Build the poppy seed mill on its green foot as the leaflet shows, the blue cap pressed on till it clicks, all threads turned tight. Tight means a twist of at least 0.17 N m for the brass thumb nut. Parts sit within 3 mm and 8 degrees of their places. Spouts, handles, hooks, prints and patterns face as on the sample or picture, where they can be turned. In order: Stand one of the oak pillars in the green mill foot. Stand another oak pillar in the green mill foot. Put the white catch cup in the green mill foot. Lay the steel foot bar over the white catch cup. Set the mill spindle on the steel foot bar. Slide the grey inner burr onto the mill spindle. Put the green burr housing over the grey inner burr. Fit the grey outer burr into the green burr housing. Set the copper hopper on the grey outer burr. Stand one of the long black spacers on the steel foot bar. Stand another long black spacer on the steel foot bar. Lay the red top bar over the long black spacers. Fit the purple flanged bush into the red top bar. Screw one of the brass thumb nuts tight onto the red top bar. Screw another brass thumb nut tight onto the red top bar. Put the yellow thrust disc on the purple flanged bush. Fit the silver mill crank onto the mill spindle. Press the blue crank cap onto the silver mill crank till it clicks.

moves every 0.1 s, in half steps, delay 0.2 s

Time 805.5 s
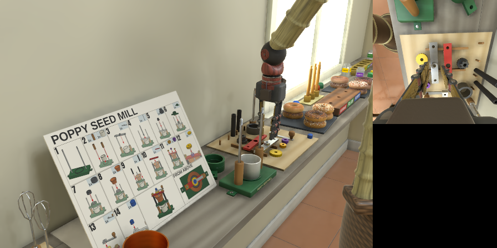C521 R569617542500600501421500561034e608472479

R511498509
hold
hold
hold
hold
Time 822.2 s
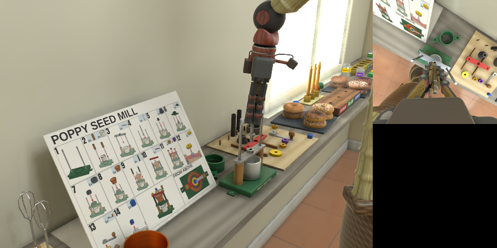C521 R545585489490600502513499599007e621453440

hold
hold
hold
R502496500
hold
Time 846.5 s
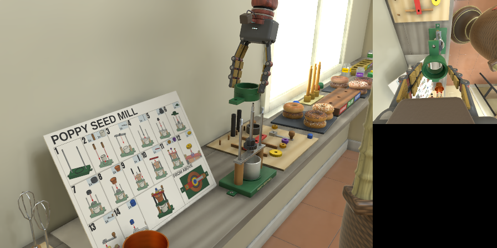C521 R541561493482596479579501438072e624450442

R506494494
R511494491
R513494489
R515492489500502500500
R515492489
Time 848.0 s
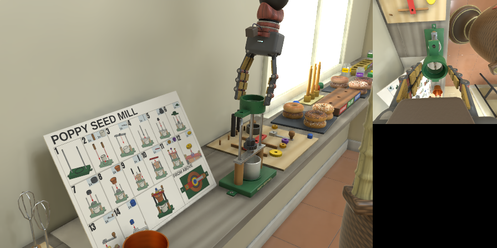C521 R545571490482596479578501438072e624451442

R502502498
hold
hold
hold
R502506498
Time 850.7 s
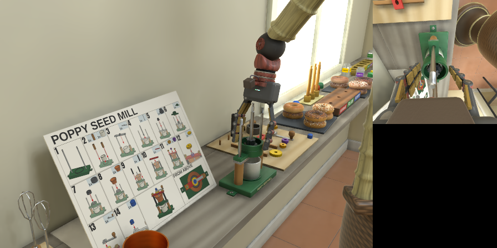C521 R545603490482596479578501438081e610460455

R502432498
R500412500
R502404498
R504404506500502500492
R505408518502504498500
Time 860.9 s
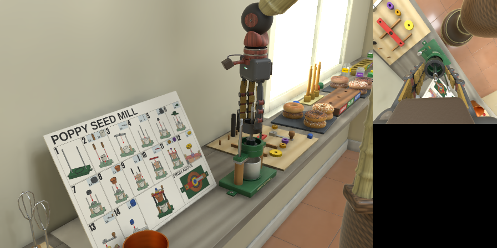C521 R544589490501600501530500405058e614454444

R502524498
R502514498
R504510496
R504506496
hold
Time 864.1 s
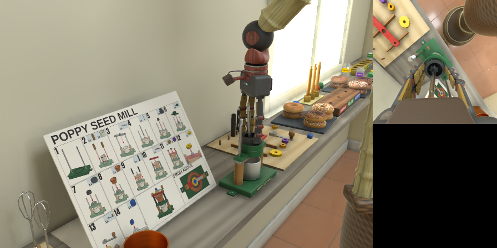C521 R545597489499600501530502405058e610457446

hold
hold
hold
hold
hold
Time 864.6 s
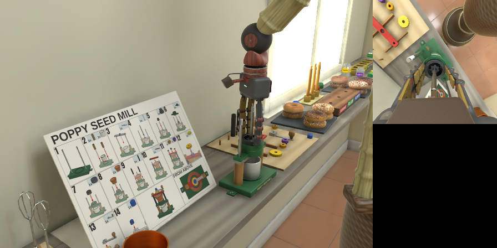C521 R545599489501600501530500405058e609457447

R504500496500500500510
hold
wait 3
R502498498
hold
hold
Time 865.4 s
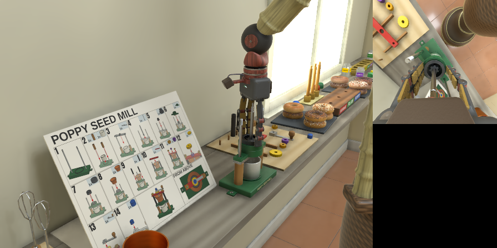C521 R545599489501600501530500405068e608457447

R502488498
R502474498
R502446498
R502416498
R502392496500500500540
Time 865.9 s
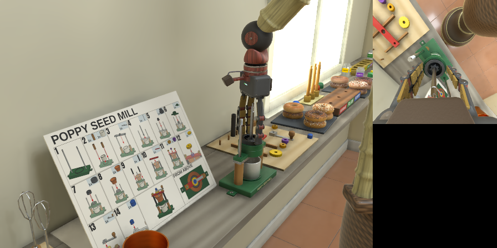C521 R545592489501600501530500405068e611456445

R504384492500500500540
R511386477500500500540
R523394455500500500540
R532416442500500500538
R534446442
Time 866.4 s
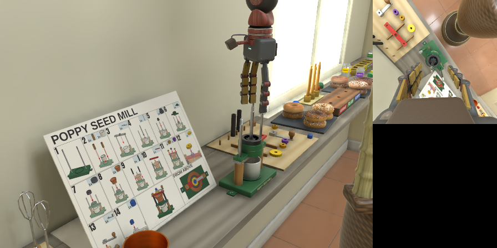C521 R548565483500600501530501405086e626449435

R527472458498498500500
R513490479
hold
hold
hold
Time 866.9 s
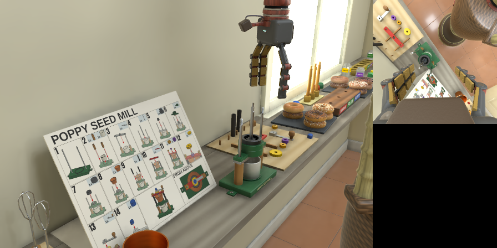C521 R552560477499600501531501405112e635447429

hold
hold
R502496496
hold
hold
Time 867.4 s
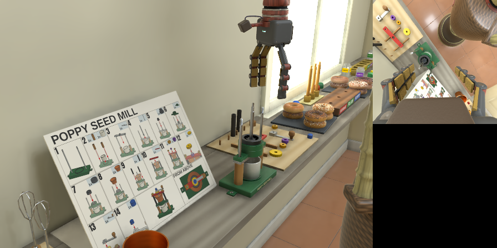C521 R552560477500600501531501405112e635447429

hold
B499501500
B496503500
B492507500
B488511500
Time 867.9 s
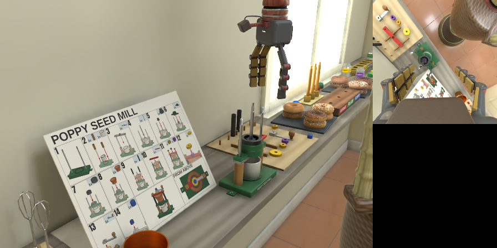C521 R552560476500600500531501405112e635447429

B484515500
B480519500
B476522500
B473525500
B469528500
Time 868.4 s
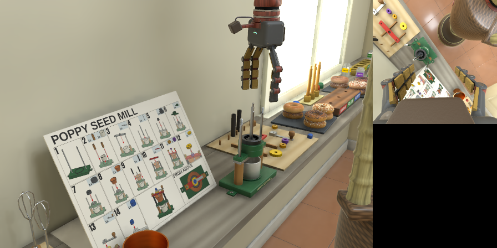C521 R543560468500600501531501405112e626447421

B466531500
B464533500
B463535500
B461536499
B459537499
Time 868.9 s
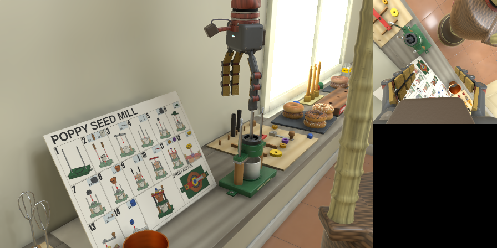C521 R527560451500600501531501405112e610447404

B458538500
B458538500
B459538500
B460537500
B461536500
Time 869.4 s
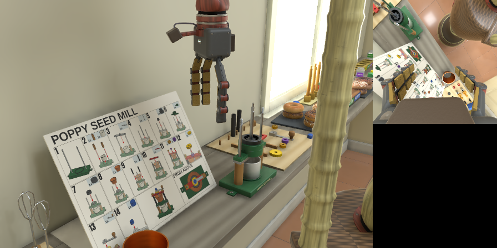C521 R507560432500600501530501405112e590447384

B462534500
B464533500
B467531500
B469528500
B472525500
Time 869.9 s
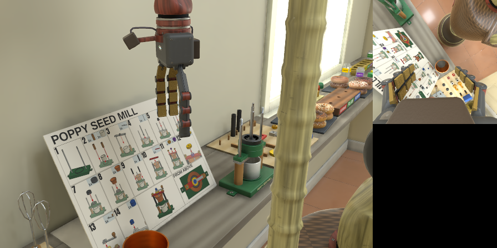C521 R489560414500600501530501405112e572447366

B476522500
B480519500
B484515500
B488511500
B492507500
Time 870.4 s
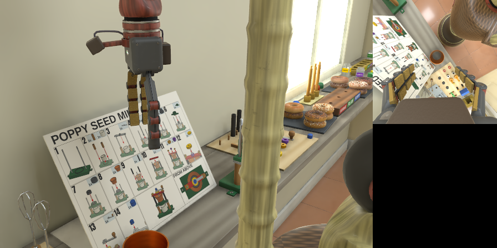C521 R477560403500600501530501405112e561447355

hold
hold
hold
hold
hold
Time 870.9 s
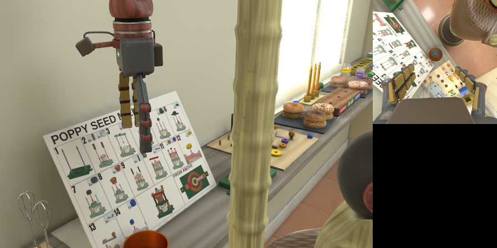C521 R476560401500600501530501405112e559447353

hold
hold
hold
hold
R502506498
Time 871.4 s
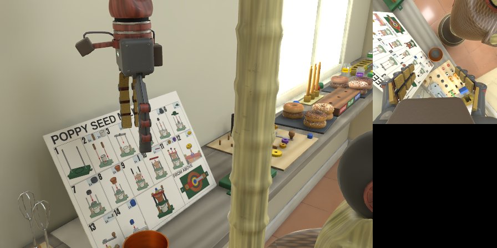C521 R475560401500600501530501405112e559447353

R502520496
R502550496
R500576498
R502598498
R502606498
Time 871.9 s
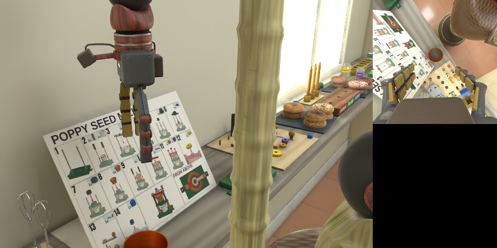C521 R475570401500600500530501405112e554448356

R504610498
R504610498
R504610496
R504606496
R504594498
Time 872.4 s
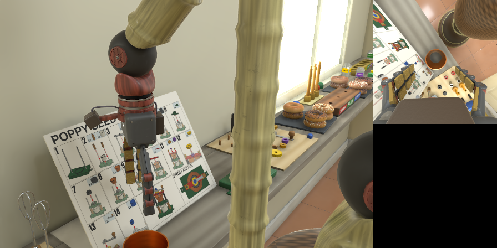C521 R475598401500600500531500405112e539455364

R504576498
R502544498
hold
hold
hold
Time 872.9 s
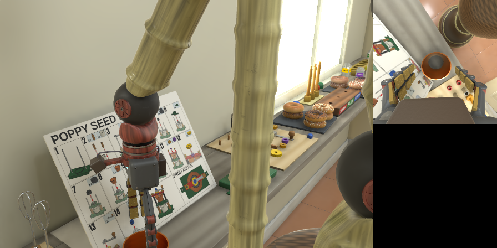C521 R475615401500600500530500405112e529461370

hold
R502498498
hold
R502498498
hold
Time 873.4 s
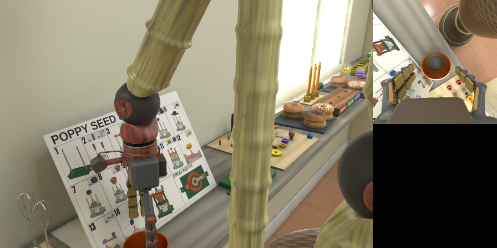C521 R475615401500600500530501405112e529461370

hold
R502504496500502500500
R502512494
R502526494
R502534494
R502534494
R502526496502500500481
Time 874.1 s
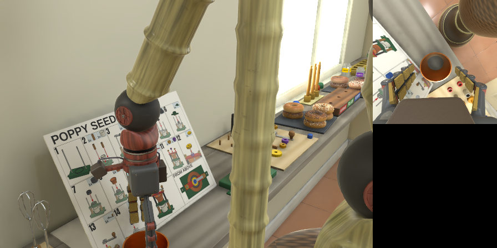C521 R476620400500600500530500404112e526463372

R502514498
R502506498
R502500498500500502500
hold
hold
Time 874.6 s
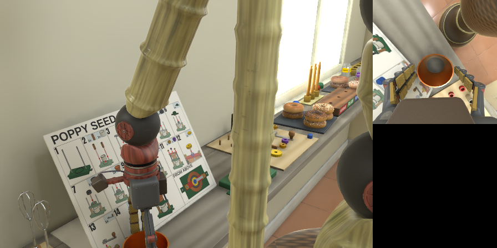C521 R475624400500600501530501404102e523465373

hold
hold
R502498498500500500497
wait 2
R502490498
R502478498
R502460498
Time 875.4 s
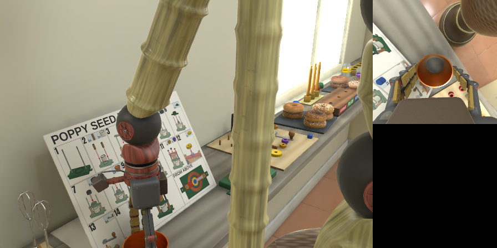C521 R476624400500600501530501404095e523465373

R502444498
R500434498
R502432498
R500430498
R500430498
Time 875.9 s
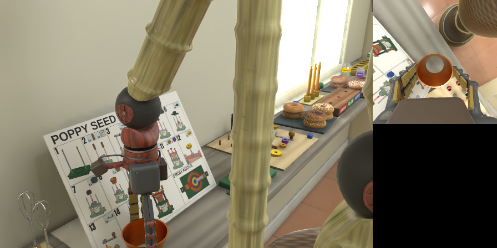C521 R476613400499600501530501404095e532459368

R500430498
R502432498
R502432498
R502432498
R500426500
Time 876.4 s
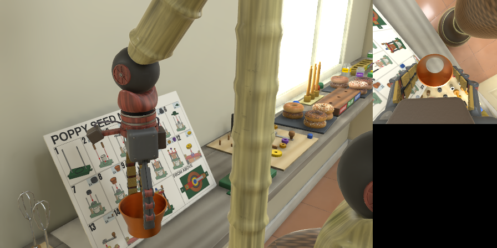C521 R476594400499600501530501404095e543453362

R500420502
R502408506
R503394512
R505384516
R505384516
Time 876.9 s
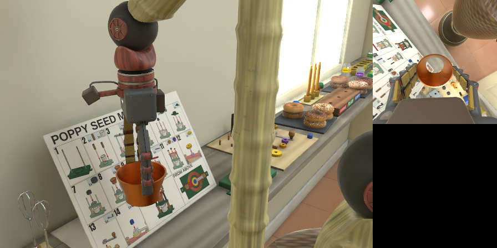C521 R476576401499600501529501404095e554449356

R503408512
R502436508
R502468502
hold
hold
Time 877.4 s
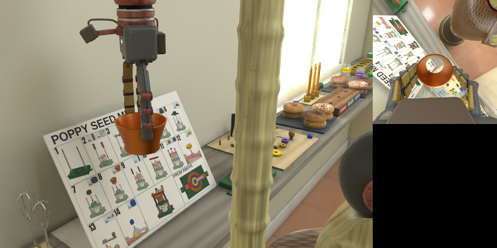C521 R476553405499600501529501404095e560447353

hold
hold
R502496498 B501499500
B506495500
B512489500
B519482500
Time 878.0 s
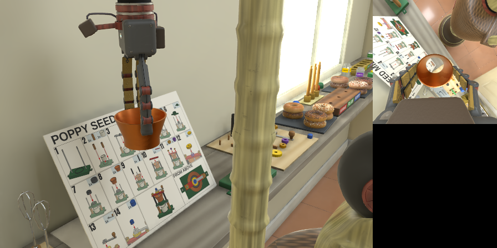C521 R476553405500600501529501404095e561447354

B525476500
B531471500
B537467499
B542462499
B545458499
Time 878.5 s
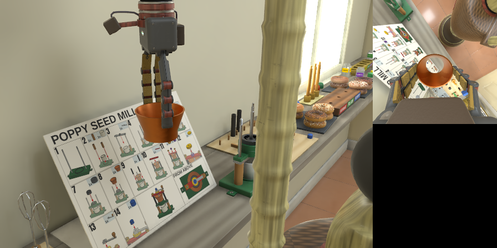C521 R490553418500600501529501404095e574447366

B548455500
B551454500
B552452500
B552451499
B552452499
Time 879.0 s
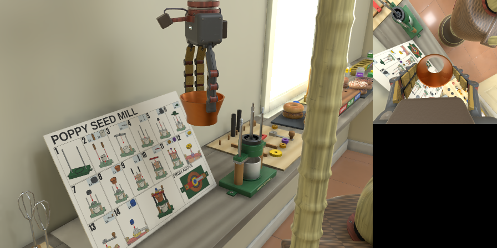C521 R511553439499600501529501404095e598447389

B551453499
B549455500
B546458500
B542462500
B538465499
